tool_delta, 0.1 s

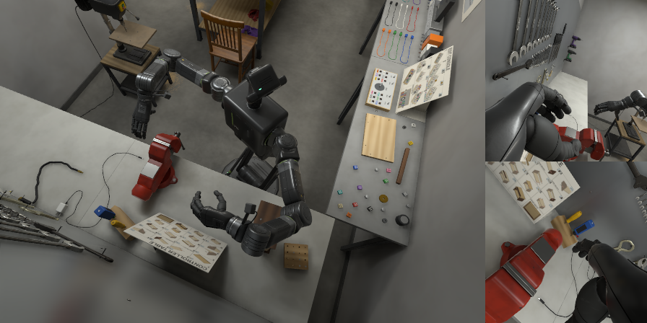R -474 1049 666, -17 99 4, -21 0 -98, 96, tips 15 -31 112, 21 124 112, 4 124 114, -12 124 110, -29 120 89. L -120 788 230, -28 49 83, 96 23 19, 41, tips 15 -19 125, 21 -75 126, 4 -75 125, -13 -75 121, -27 -78 109. Base. Camera 1380, -1 91 41, 100 1 0

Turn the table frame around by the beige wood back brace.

R499500501t500500499i500500500m500500500r500500500l500500500 L499499500500500500500t500500500i500500500m500500501r500499500 B467521565
